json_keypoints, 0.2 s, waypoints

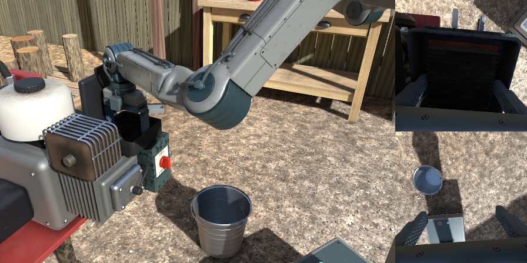R 724 -239 1085, 0 0 -100, 0 -100 0, 110. L 495 563 900, 2 1 -100, -84 -53 -3, 105. Camera -335 834 1381, 74 -45 -50, -52 -85 0
{"right": {"points": [724.5, -238.7, 1204.7, 724.2, -174.0, 1084.6, 724.2, -304.0, 1084.8]}, "left": {"points": [492.0, 561.6, 1020.1, 442.0, 529.9, 898.6, 547.2, 596.4, 901.7]}}

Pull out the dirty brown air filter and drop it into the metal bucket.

{"right": {"points": [724.5, -238.8, 1204.6, 724.4, -174.0, 1084.5, 724.4, -304.0, 1084.7]}, "left": {"points": [492.1, 561.5, 1020.0, 449.7, 534.7, 898.6, 539.8, 591.6, 901.4]}}
